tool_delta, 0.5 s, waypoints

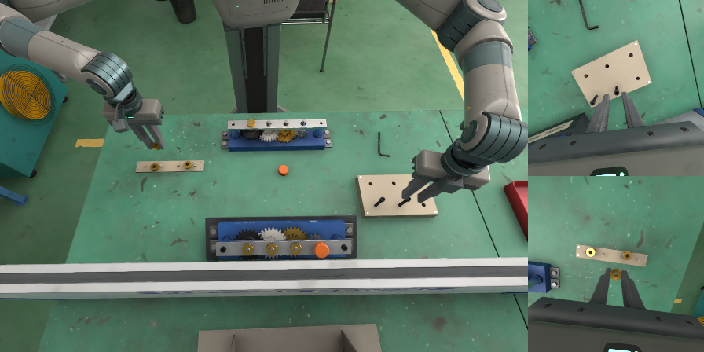R -331 639 423, -1 100 -1, -100 -1 -1, 24. L 382 621 248, 0 100 0, 97 0 -25, 28. Base. Camera 736, -1 90 44, 100 1 0

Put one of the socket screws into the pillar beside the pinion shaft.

R465288467500500500477 L500500500500500500499 B500500500
